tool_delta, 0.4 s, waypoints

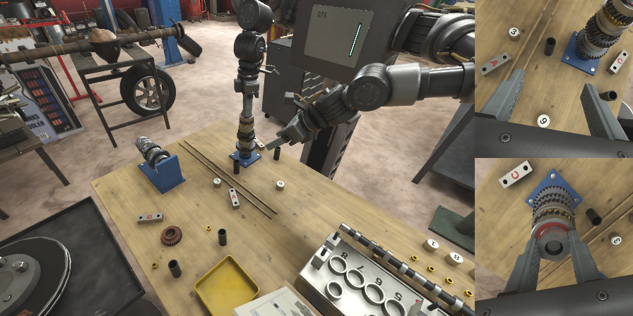R 36 393 698, 0 100 0, 18 0 -98, 32. L 119 404 537, -55 75 36, 55 0 84, 64. Base. Camera 618, 0 67 75, 100 0 0

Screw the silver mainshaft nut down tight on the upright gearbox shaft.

R500500500500500530491 L500500500 B500500500
